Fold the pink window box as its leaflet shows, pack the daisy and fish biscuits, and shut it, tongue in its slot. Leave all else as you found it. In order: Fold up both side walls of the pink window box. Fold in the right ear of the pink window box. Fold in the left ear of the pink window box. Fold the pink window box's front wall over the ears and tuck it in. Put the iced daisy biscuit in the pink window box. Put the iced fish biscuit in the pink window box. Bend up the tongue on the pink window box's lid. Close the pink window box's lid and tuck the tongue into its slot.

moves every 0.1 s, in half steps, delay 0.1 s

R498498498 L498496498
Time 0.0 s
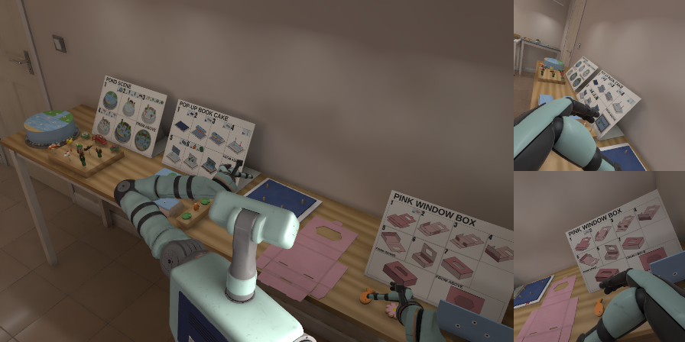C534 R581740467438541566578525558081t513490603i518589604m503589605e594731351 L483718576563542565573494432081t513510603i518411604m503411605e402711537

B500502500
B500509501
B501518501
L492502506 B501527501
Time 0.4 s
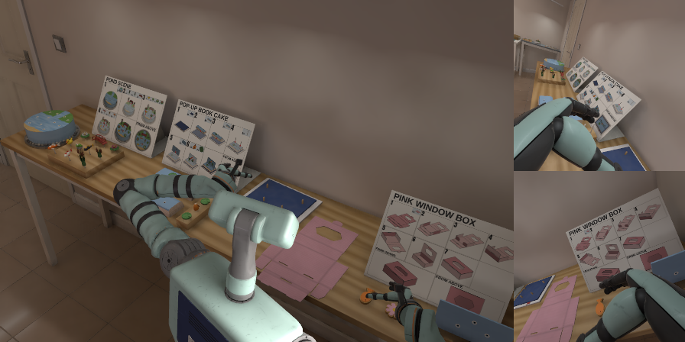C534 R579740469437541566578525558081t513490603i518589604m503589605e592732355 L482717577563542565574495433081t513510603i518411604m503411605e399711540

B501535502
B501543503
B502550504
B502556504
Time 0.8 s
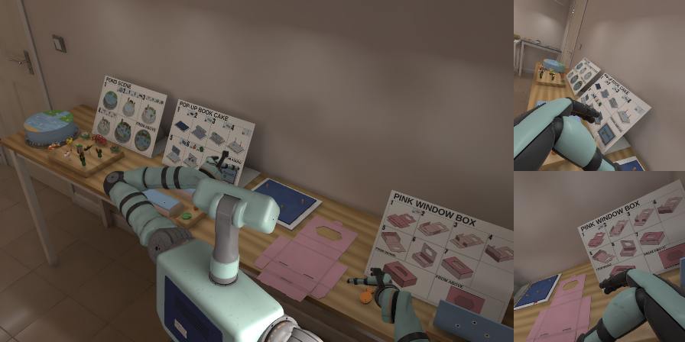C534 R566740485437541566577525559081t513490603i518589604m503589605e581732370 L468717593562542566574494433081t513510603i518411604m503411605e386712554

B502560504
B502564504
B502567504
B502568504
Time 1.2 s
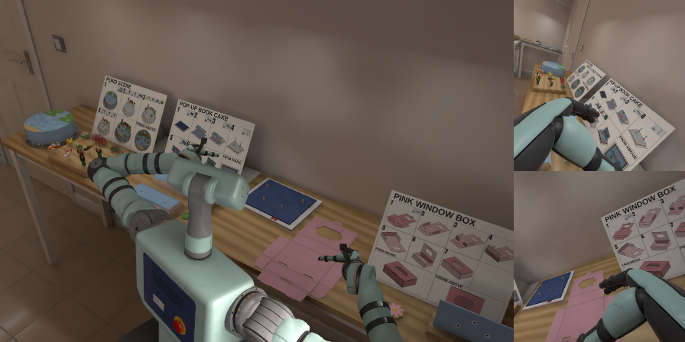C534 R548740508436541565576525560081t513490603i518589604m503589605e564732393 L448717614562543566575494434081t513510603i518411604m503411605e367711575

B502568505
B502567505
B502565504
B502562504
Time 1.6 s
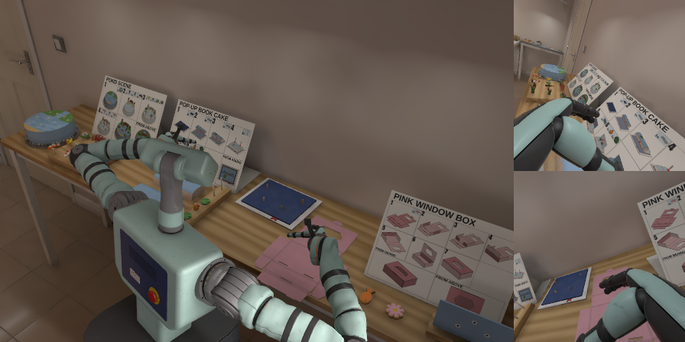C534 R528740532435541564576525561081t513490603i518589604m503589605e546731417 L426718637561543567576494435081t513510603i518411604m503411605e347711596

B502557504
B502551503
B502545502
B501538502
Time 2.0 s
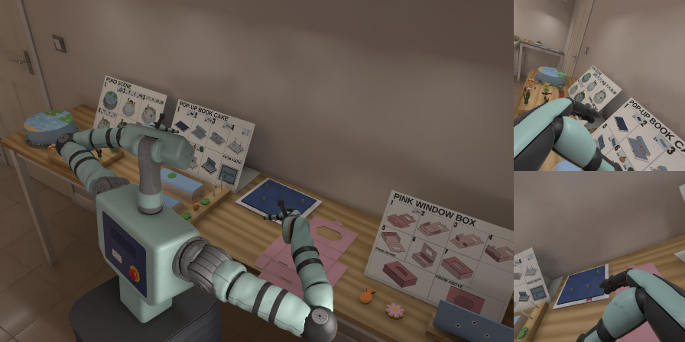C534 R512740551435542563575525561081t513490603i518589604m503589605e531731435 L410718655560543568576494436081t513510603i518411604m503411605e330711613

B501529502
B501520502
B500512501
hold
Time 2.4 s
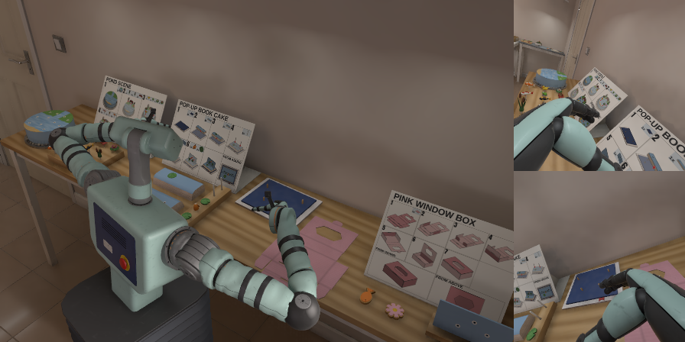C534 R505740558434542563575525562081t513490603i518589604m503589605e526731442 L403718662560542568577494436081t513510603i518411604m503411605e324711619

hold
hold
hold
hold
